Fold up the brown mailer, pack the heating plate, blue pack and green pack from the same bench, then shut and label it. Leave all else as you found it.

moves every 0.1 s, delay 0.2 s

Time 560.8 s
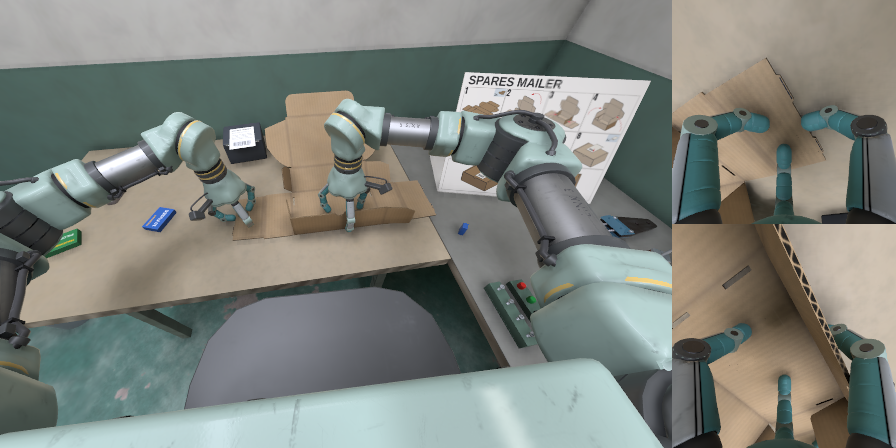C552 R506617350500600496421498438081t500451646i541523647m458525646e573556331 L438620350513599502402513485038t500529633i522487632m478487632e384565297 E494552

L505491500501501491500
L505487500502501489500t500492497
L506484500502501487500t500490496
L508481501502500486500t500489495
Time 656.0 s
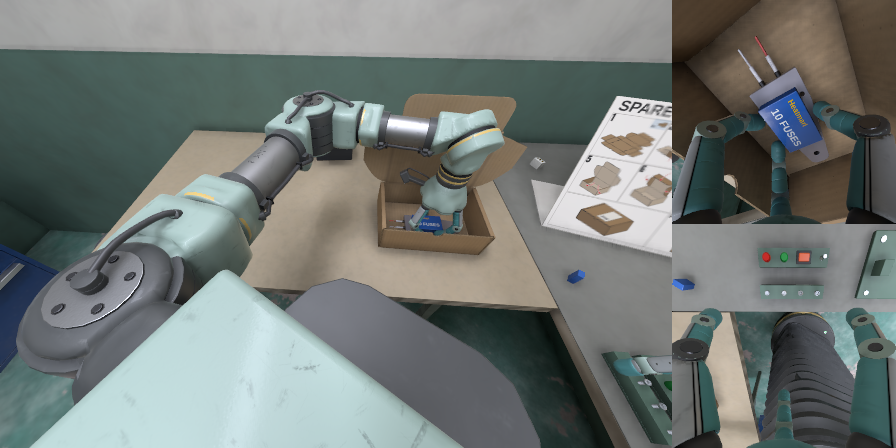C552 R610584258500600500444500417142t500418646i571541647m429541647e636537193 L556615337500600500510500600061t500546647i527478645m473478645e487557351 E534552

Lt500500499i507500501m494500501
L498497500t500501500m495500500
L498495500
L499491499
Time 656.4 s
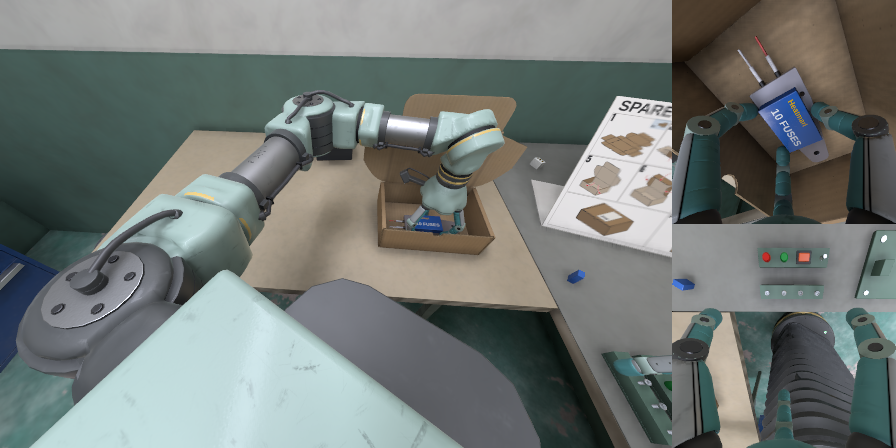C552 R610584258500600500444500417142t500418646i571541647m429541647e636537193 L556614337500600500510500600071t500544647i537478647m463478647e487557351 E534552

L499484499
L499473499
L496462500
L492454500
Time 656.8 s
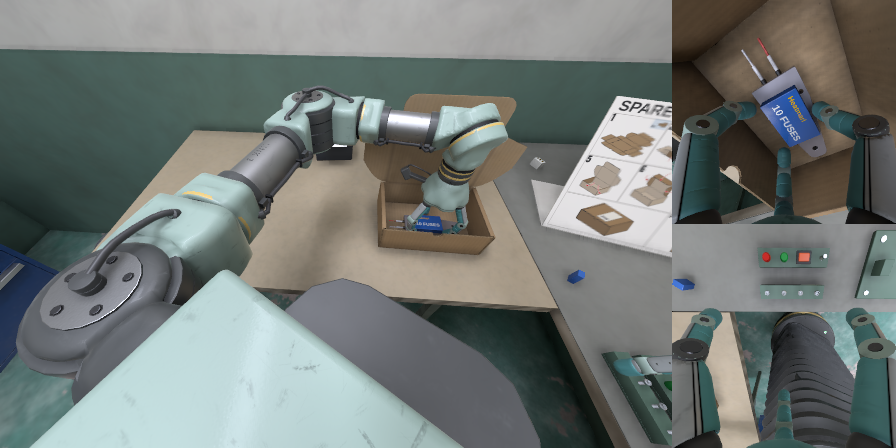C552 R610584257500600500444500417142t500418646i571541647m429541647e636537193 L556610337500600500510500600072t500544647i538478647m462478646e487554351 E534552

L483456501500499500500t500508500i507496500m493496500
L472464501500498500500t500513500i511493500m489493500
L459476503500497500500t500511500i510494500
L448487504500496500500e456499510
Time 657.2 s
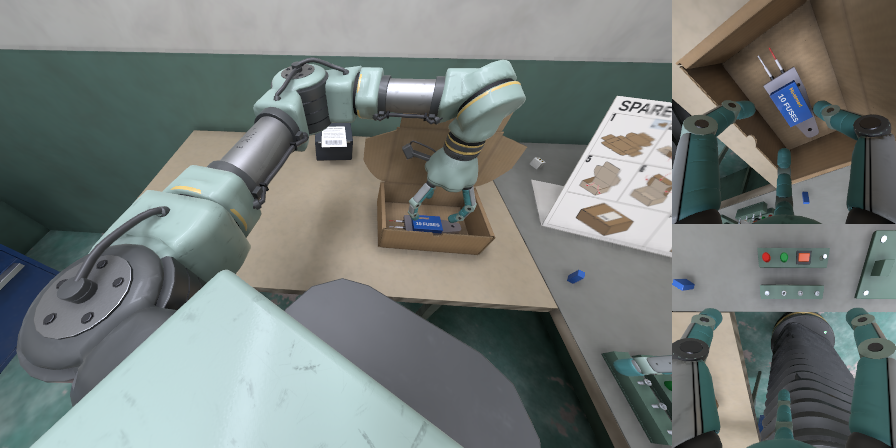C552 R610584258500600500444500417142t500418646i571541647m429541647e636537193 L551595338500600500509500600085t500551647i543475647m456475647e482544352 E534552

L440494505500495500500
L437498505500495500500
L436499505500495501500
L436499504500495501500
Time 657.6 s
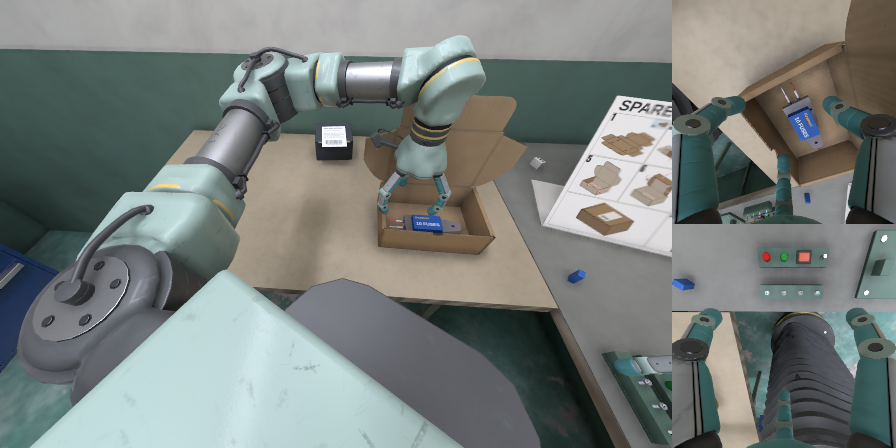C552 R610584258500600500444500417142t500418646i571541647m429541647e636537193 L532592339501600500503500600097t500557647i549472647m451472646e464544356 E534552

L436500504499495501500
L436500504499495500500
L436499504499495500500
L436498504500495500500
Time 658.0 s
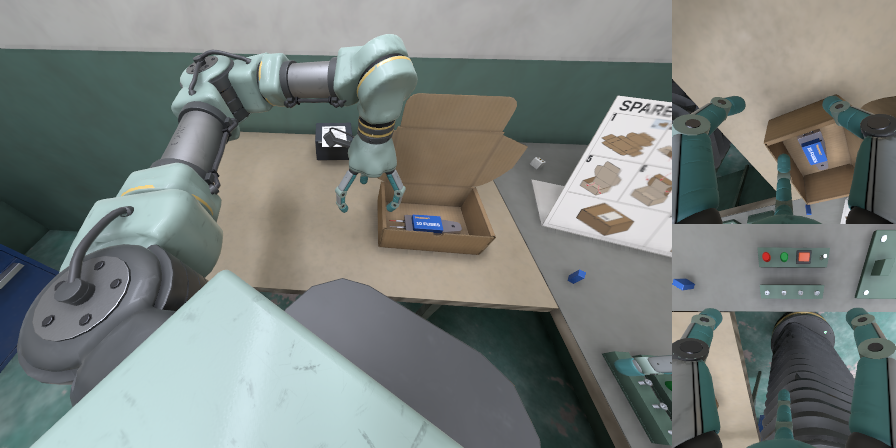C552 R610584258500600500444500417142t500418646i571541647m429541647e636537193 L511592341501600500497500600097t500557647i549472647m451472646e442545355 E534552

L437494504500495501500
L439490504500496501500
L441484504500496501500
L442481504500496501500
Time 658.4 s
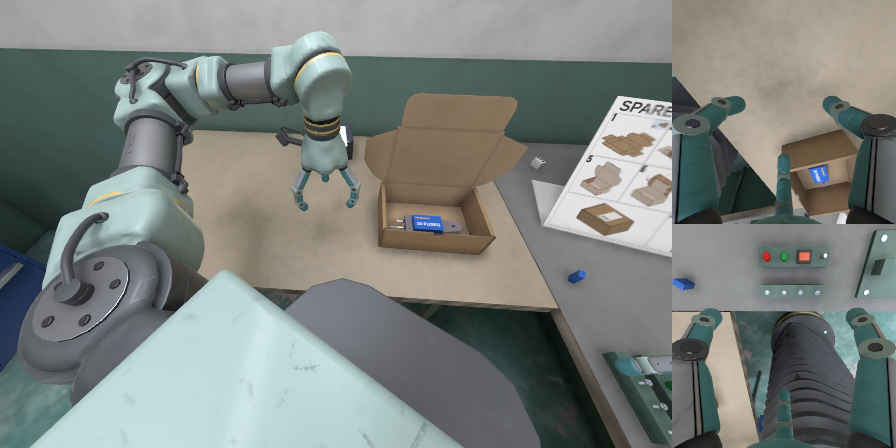C552 R610584258500600500444500417142t500418646i571541647m429541647e636537193 L489591343501600500491500600097t500557647i549472647m451472646e420545348 E534552

L441480504500495500500
L441483504500495500500
L440490504500495500500
L440499504500496501500
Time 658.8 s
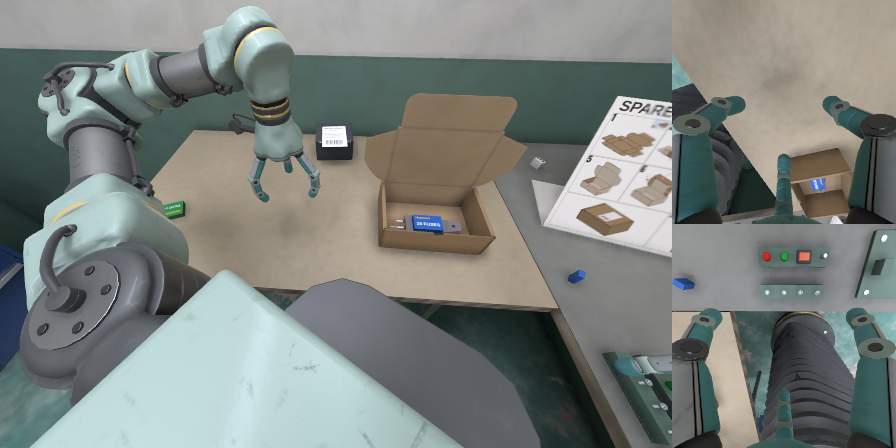C552 R611584258500600500444500417142t500418646i571541647m429541647e636537193 L468585344501600500486500599097t500557647i549472647m451472646e400544337 E534552

L441508503500496501500
L442515503500496501500
L443519503500495501500
L442519504500495501500
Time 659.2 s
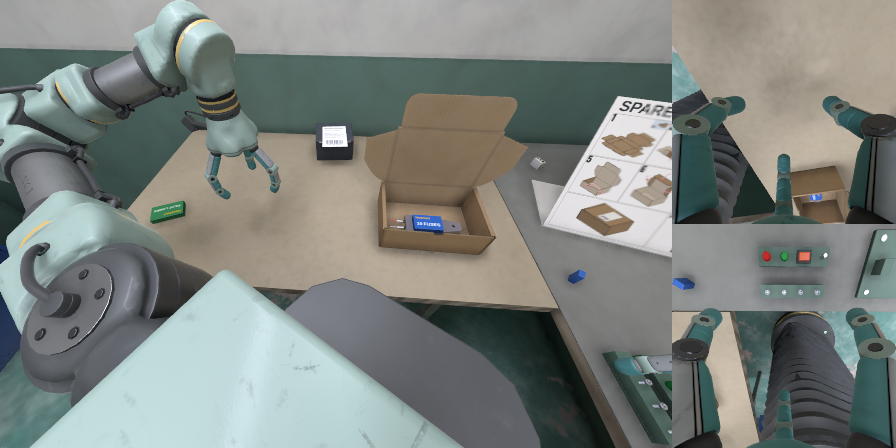C552 R611584258500600500444500417142t500418646i571541647m429541647e636537193 L448587346501600500481500598097t500557647i549472647m451472646e385549322 E534552

L441515504500495501500
L440510504500496500500
L439505503500495500500e482507460
L438501504501495501500
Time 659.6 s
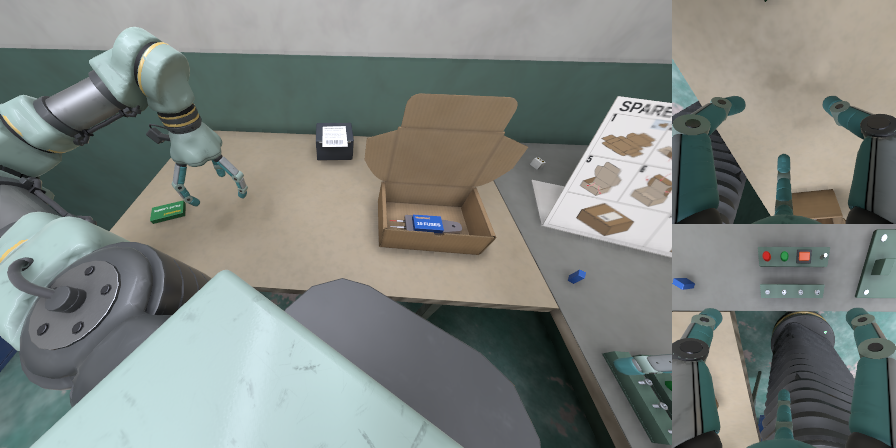C552 R611584258500600500444500417142t500418646i571541647m429541647e637537193 L427593348501600499475501597097t500557647i549472647m451472646e375553305 E534552

L437500504501495501500
L437499504501495501500
L437499504500495501500
L437499504500495501500e493494478
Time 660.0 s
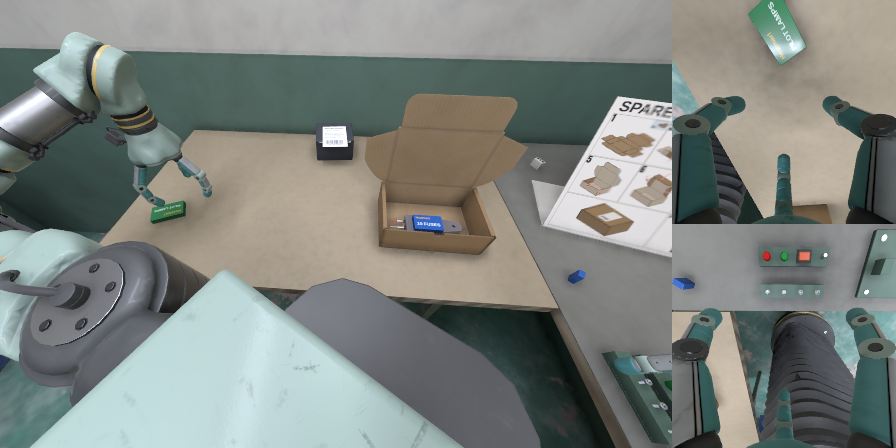C552 R611584258500600500444500417142t500418646i571541647m429541647e637537194 L403594350501600500469500595097t500557647i549472647m451472646e370553292 E534552

L448499503500496501500e496497485
L469499501
hold
hold
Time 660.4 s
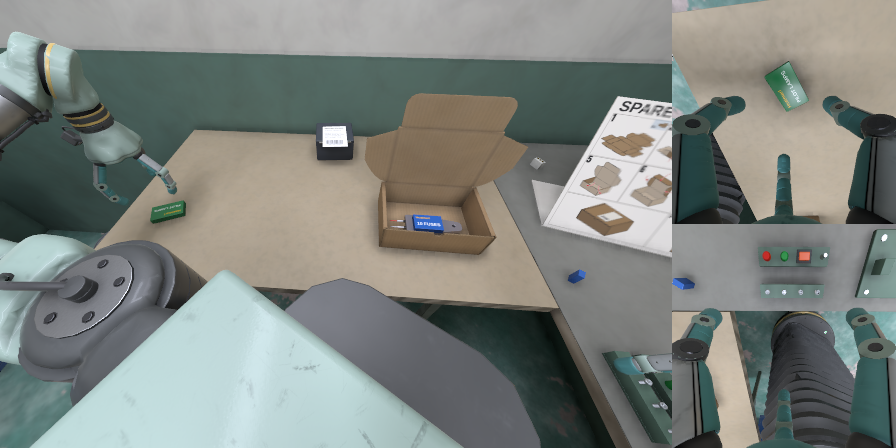C552 R611584258500600500444500417142t500418646i571541647m429541647e637537194 L387594351501600499465501594097t500557647i549472647m451472646e368552286 E534552

hold
hold
hold
E504500
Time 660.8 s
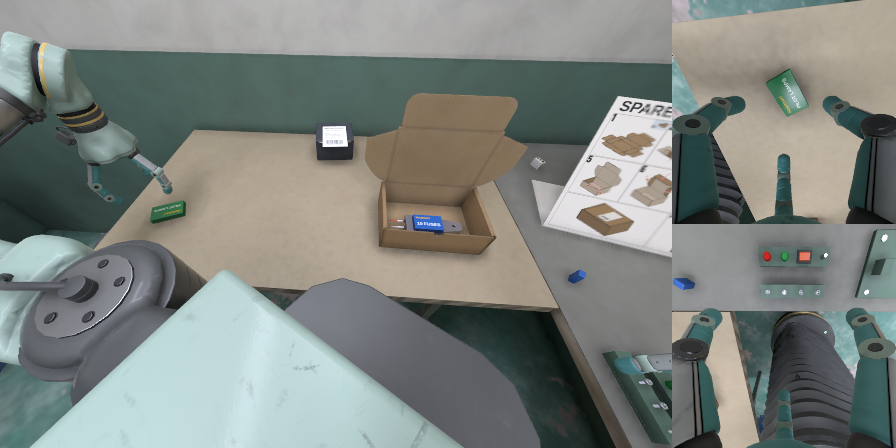C552 R611584258500600500444500417142t500418646i571541647m429541647e637537194 L387594351500600500465500594097t500557647i549472647m451472646e368551286 E534552

E512500
E517500
hold
hold
hold
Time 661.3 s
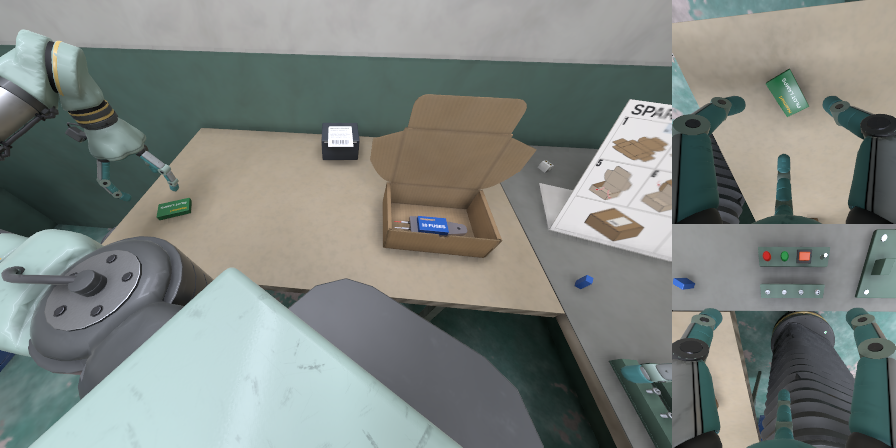C552 R612584253500600500441500420142t500418646i571541647m429541647e635537188 L392594356500600500469500595097t500557647i549472647m451472646e371551292 E537552

hold
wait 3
L499511498
L499524497
L499534496
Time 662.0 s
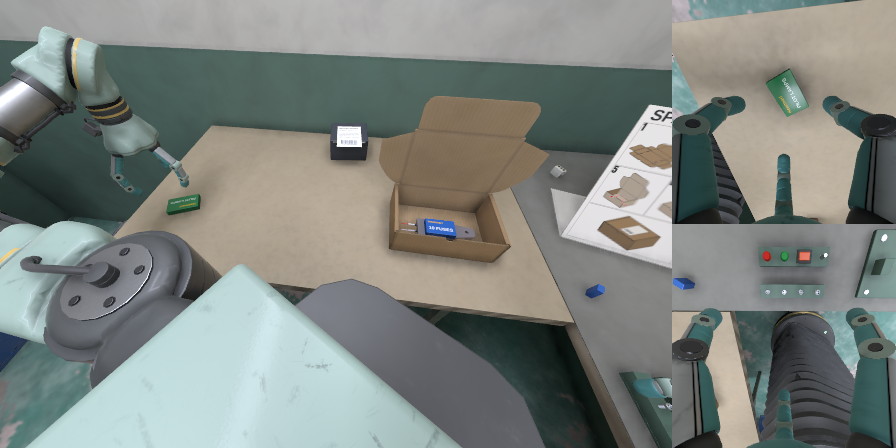C552 R612584251500600500439500421142t500418646i571541647m429541647e634537185 L394594358500600500471500596097t500557647i549472647m451472646e372552294 E538552

L499536496
L499537497e500521495
L500537498t500497500i498501500m502501500e500519495
L500532498501501500500t500494500i494504500m506504500e501518497
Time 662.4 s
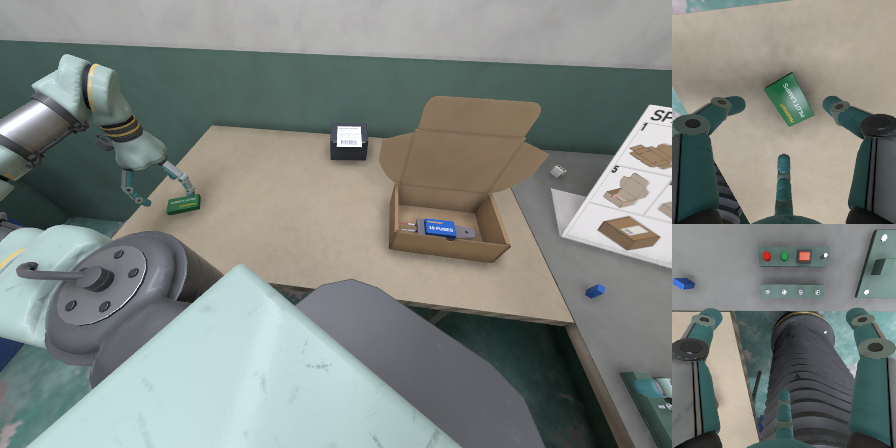C552 R612584251500600500439500421142t500418646i571541647m429541647e634537185 L394606357500600499470501596097t500557647i549472647m451472646e371557291 E538552

L500524498t500497500i498502500m503502500
L500513499t500496500i494504500m507504500
L500506500t500486498i482510497m518511497
L499501501t500498500i497501500m502501500
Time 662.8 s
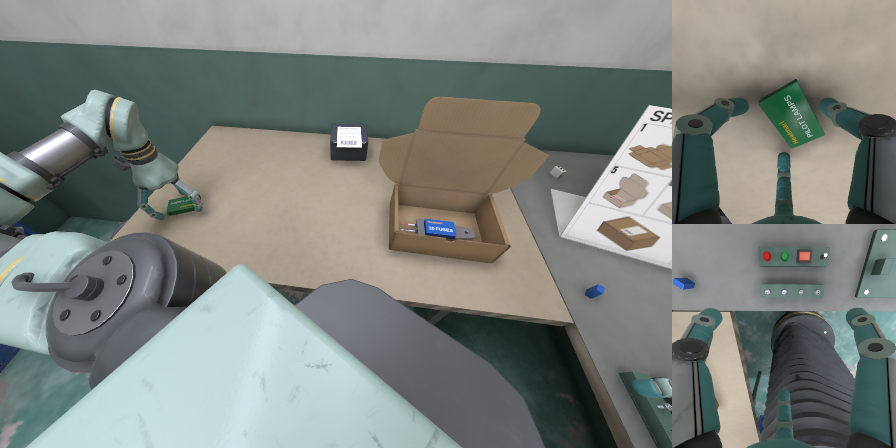C552 R612584251500600500439500421142t500418646i571541647m429541647e634537185 L394617357500600500471500596089t500553647i545474647m455474646e371562290 E538552

L499500501t500501500
Li508496501
Li507497501m495497501
Lm496498501
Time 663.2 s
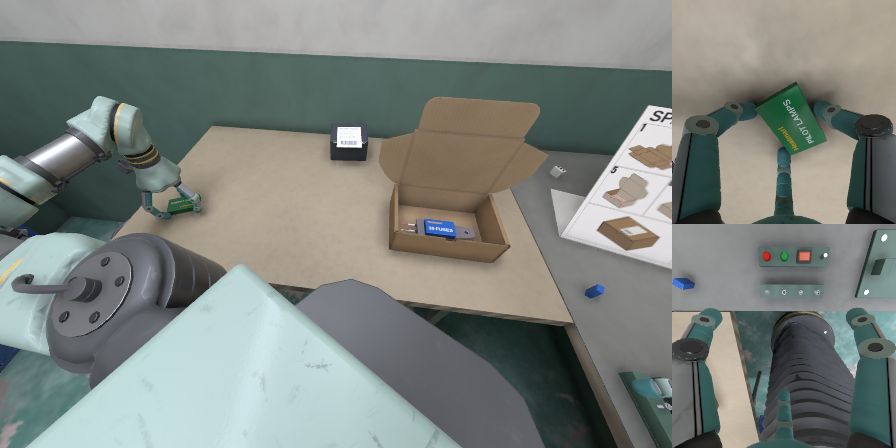C552 R612584251500600500439500421142t500418646i571541647m429541647e634537185 L394618358500600500471500596078t500549647i539477646m460477646e371563291 E538552

Lt500491500i493505500m507504500
Lt500488500i490506500m510506500
Lt500488500
Lt500495499i494503499m506504499
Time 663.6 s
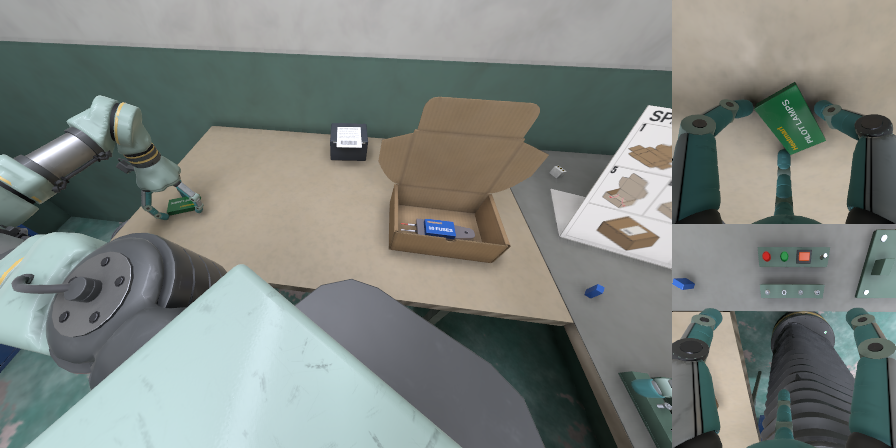C552 R612584251500600500439500421142t500418646i571541647m429541647e634537185 L394618358500600500471500596070t500542647i538478647m463478647e371563291 E538552

Lt500483495i480512493m519512494
Lt500472489i466521484m533520484
Lt500468487i468522483m533522483
Lt500462485i477523487m523523486
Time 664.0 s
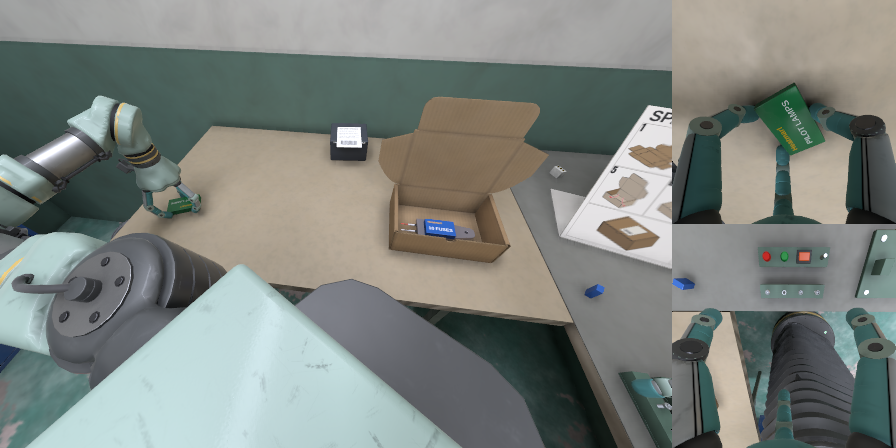C552 R612584251500600500439500421142t500418646i571541647m429541647e634537185 L394618358500600500471500596046t500540646i518481642m482481642e372563291 E538552

Lt500467489i486518492m514518492
Lt500472492i496515497m504515497
L500499499t500477494i503512500m497512500
Lt500483496i509509502m491509502
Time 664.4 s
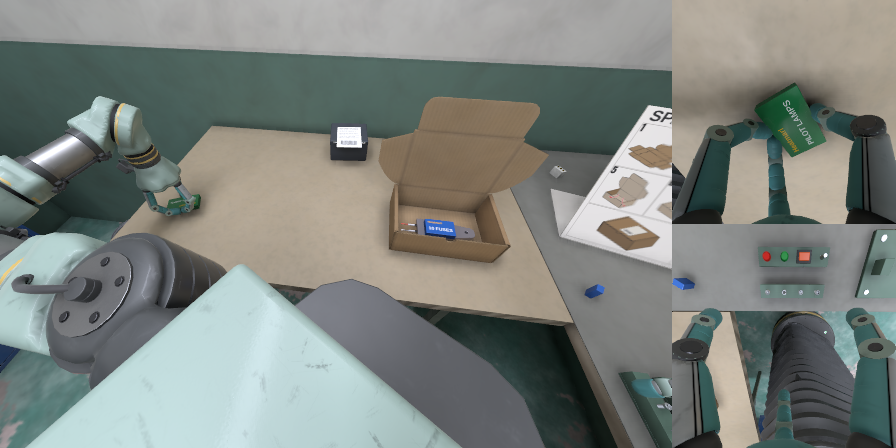C552 R612584251500600500439500421142t500418646i571541647m429541647e634537185 L394618358500600500471500596038t500540646i508481640m492481640e371563291 E538552

L500497499t500487498i514506504m486506504
L500493499t500490498i515504504m485504504
L500482499t500492499i512503503m488503503
L500468499t500491499i501505500m499504500
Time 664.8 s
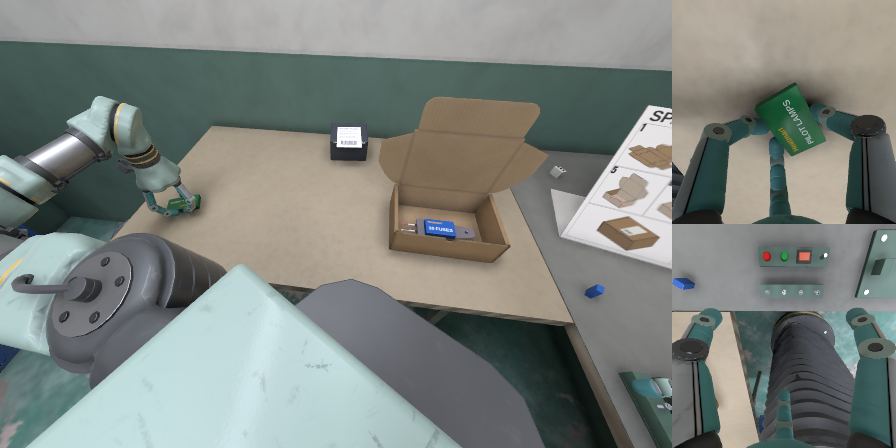C552 R612584251500600500439500421142t500418646i571541647m429541647e634537185 L394617358500600500471500596050t500541647i521480645m479480644e372562291 E538552

L500456499t500488498i492507496m508507496
L500451499t500482496i483510492m517510492e500479506
L500450499t500478494i491513495m509513495e501479508
L501450499t500480494i499511498m503513498e501481509
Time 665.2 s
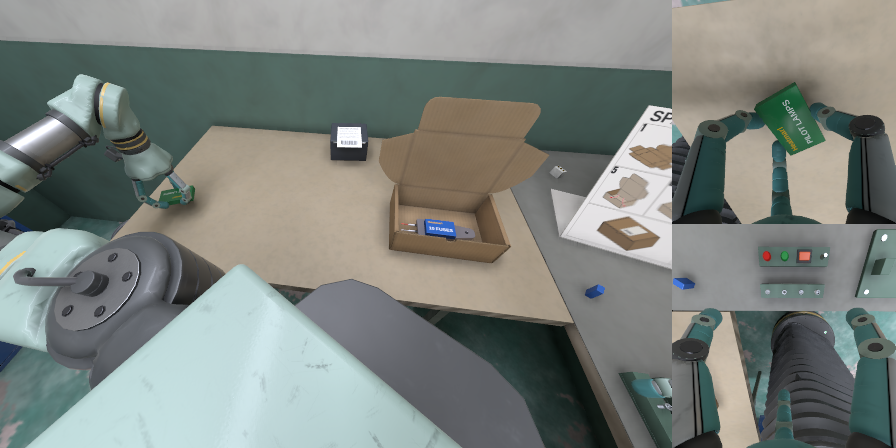C552 R612584251500600500439500421142t500418646i571541647m429541647e634537185 L394605358500600500471500596047t500541647i518481643m481480643e371556292 E538552

Re500499501 L501459499t500483496i504509501m496509501e502482507
L500475499t500486497i506507502m494507502
Lt500488497i507506501m493506501
L500497499t500490498i509505502m491505502
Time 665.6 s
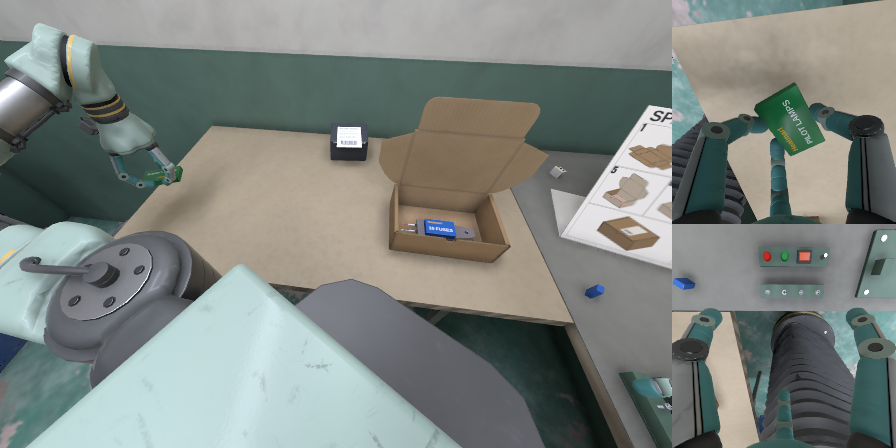C552 R612584251500600500439500421142t500418646i571541647m429541647e634537185 L394591358500600500471500596046t500540647i517480643m483480643e371550293 E538552

Lt500492498i508505501m491504501
Lt500490498i502506500m498506500
L511499497500501500500t500487497i493508497m507508497
L532499494500502500500t500479495i489513495m511513495
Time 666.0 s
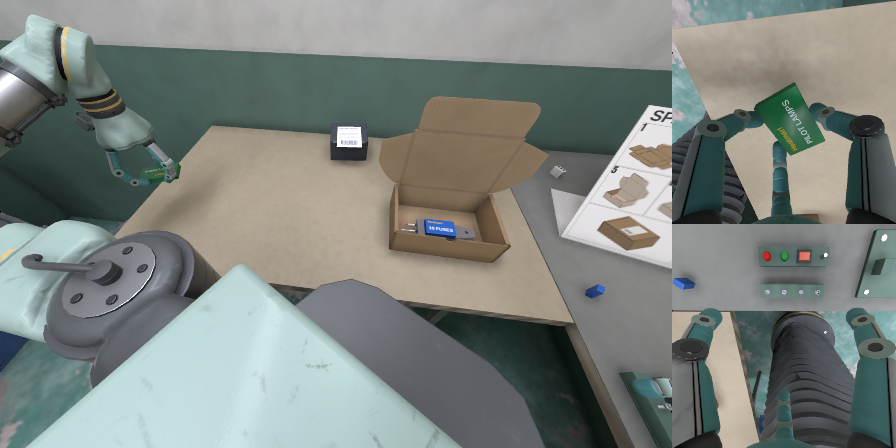C552 R612584251500600500439500421142t500418646i571541647m429541647e634537185 L394590358500600500471500596053t500541647i524480645m476480645e372550293 E538552

L551499492500504500500t500478494i488514494m512514494
L561499491500505500500i489513495m511513495
Re500500501 L563500490500505499500t500480495i491512496m508512496e511508529
L563500489500505499500t500481495i493511496m507511496e514507533
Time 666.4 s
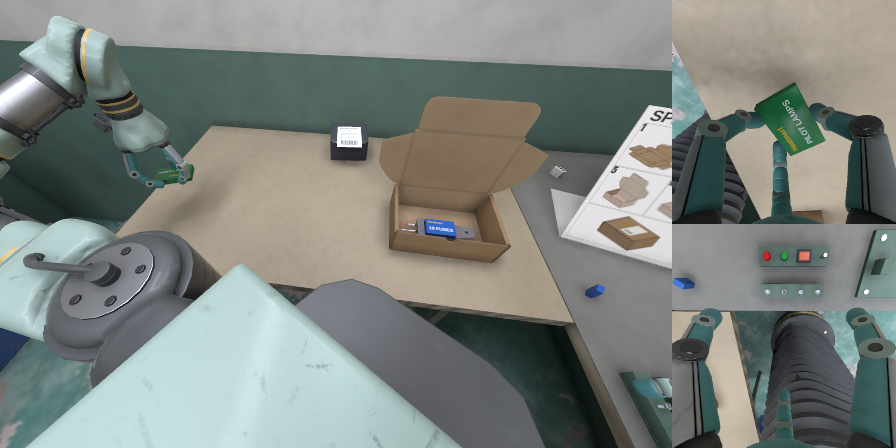C552 R612584251500600500439500421142t500418646i571541647m429541647e634537185 L408591356499600500475500597051t500540647i522481645m478480645e373551298 E538552

L562500489500504499500t500483496i494510497m506510497e517506536
L562499490500505500500i495509497m505509497
L562496490500505500500t500484496
L561491490500505499500
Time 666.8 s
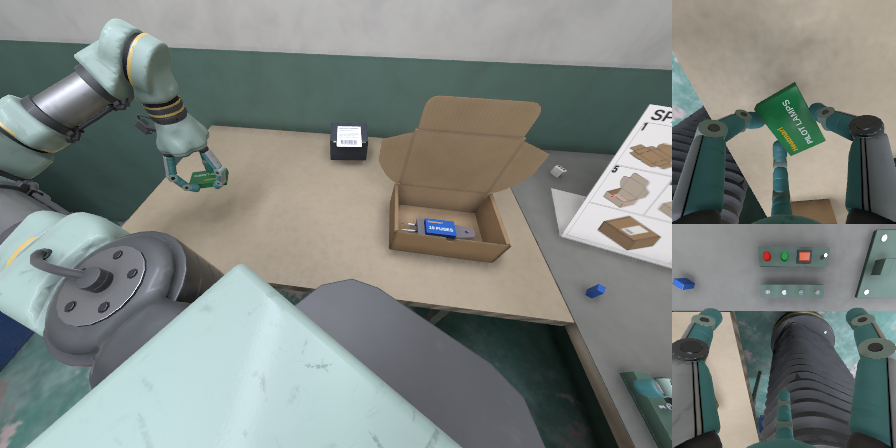C552 R612583251500600500439500421142t500418646i571541647m429541647e634536185 L430591353500600500480500598051t500540647i523480645m477480645e378552310 E538552

L559485490500504499500t500483496
L557479491500504499500i494510497m506510497
L557479491500504500500t500482496i493510497m507511497e542484546
L558482491499505499500e545481544
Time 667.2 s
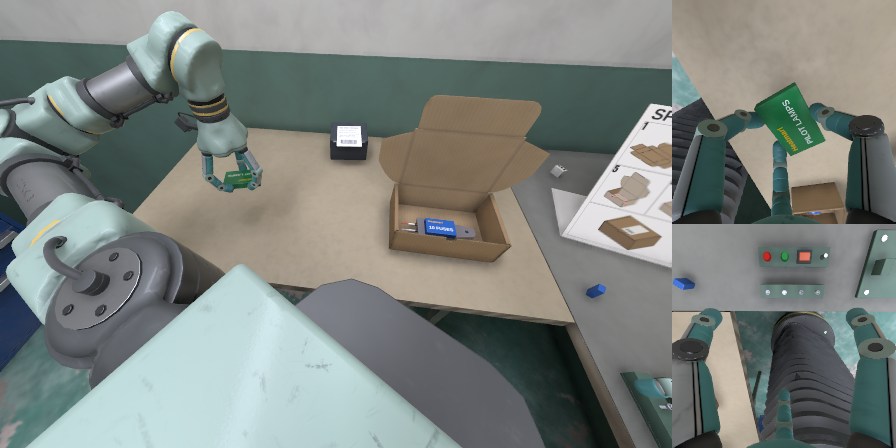C552 R612583251500600500439500421142t500418646i571541647m429541647e634536185 L453586349500600500486500599051t500540647i523480645m477480645e388549326 E538552

L560490490499505499500e548482542
L560499490500505499500i494510497m506510497e552490540
L559509490500505500500e552495537
L557518491500504500500t500483495i495510497m505510497
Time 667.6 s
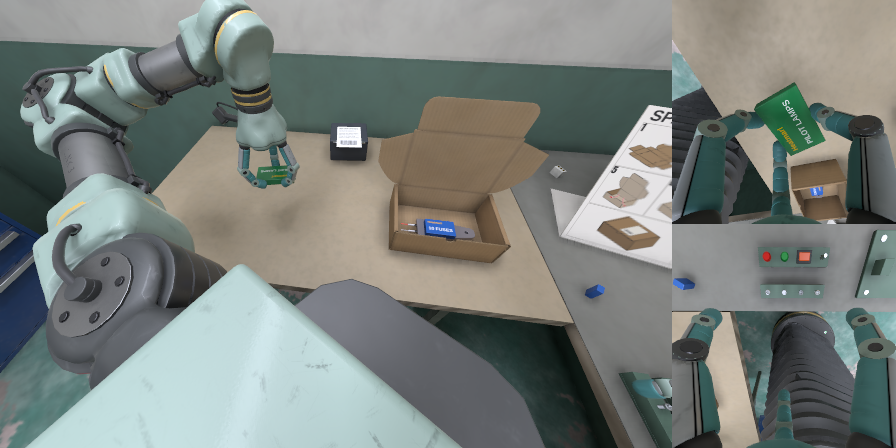C552 R612584251500600500439500421142t500418646i571541647m429541647e634537185 L471583347500600500492500600051t500540647i523480645m477480645e405544341 E538552

L556521491500504499500t500484496
L557520491500504499500i495509498m505509498
L558514491500505499500t500483496i495510497m505510497
L560508490500505499500
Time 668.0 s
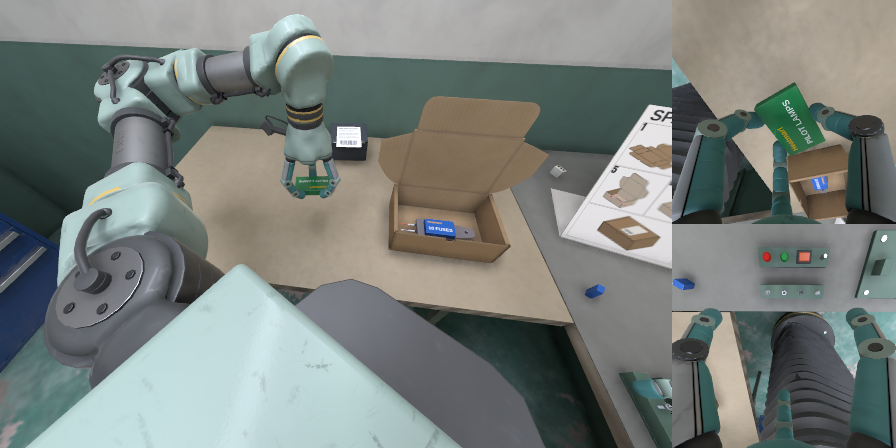C552 R612584251500600500439500421142t500418646i571541647m429541647e634537185 L491590344500600500497500600051t500540647i523480645m477480645e423545351 E538552

L561504490500505499500
L562501490500505499500
L561500490500505500500
L561500490500505500500
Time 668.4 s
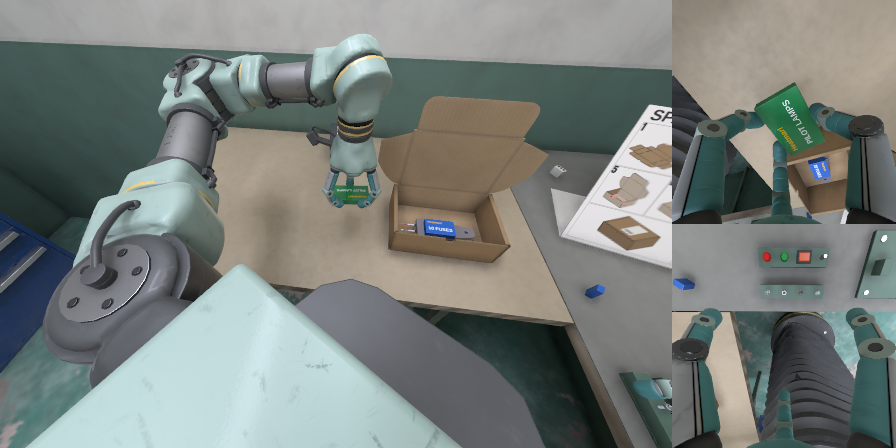C552 R612584251500600500439500421142t500418646i571541647m429541647e634537185 L513593341500600500503500600051t500540647i523480645m477480645e446546358 E538552

L561500490500505499500
L562500491501504499500
L562499491501504499500
L562498491501505499500
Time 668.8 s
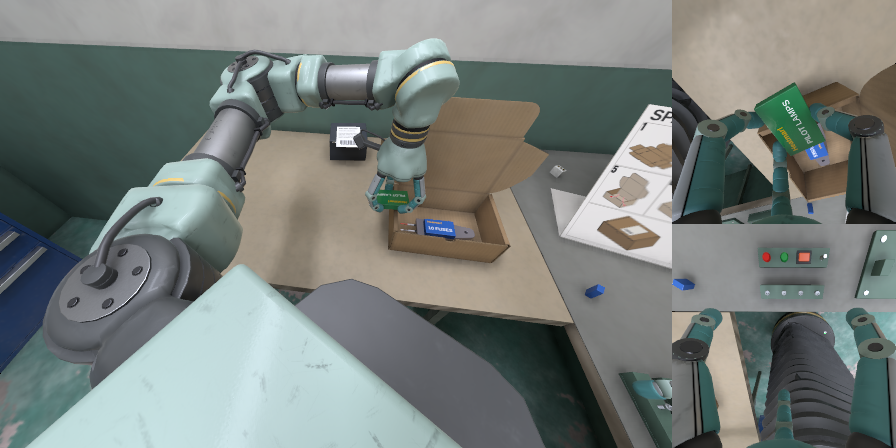C552 R612584251500600500439500421142t500418646i571541647m429541647e633537185 L535593337500600499509501600051t500540647i523480645m477480645e468545358 E538552

L558501491500505499500
L551506492500505499500
L538518494
L524533496
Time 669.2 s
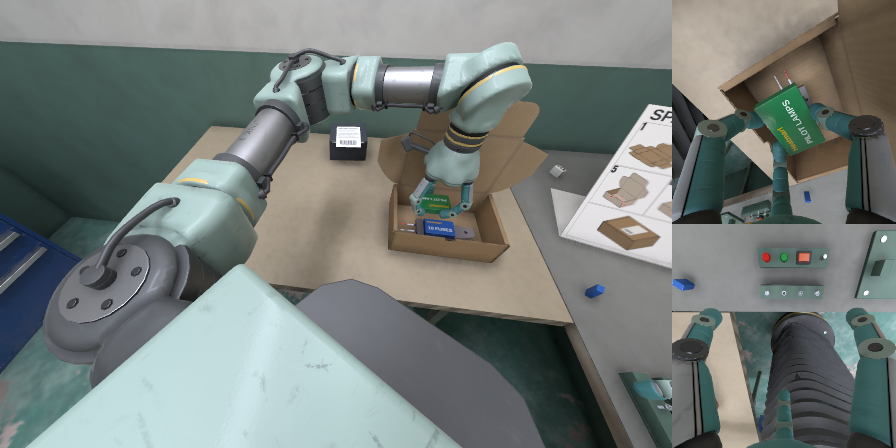C552 R612584251500600500439500421142t500418646i571541647m429541647e633537185 L555594334499600500514500599051t500540647i523480645m477480645e488544354 E538552

L511540498
L503536499
L500524500
L499515500
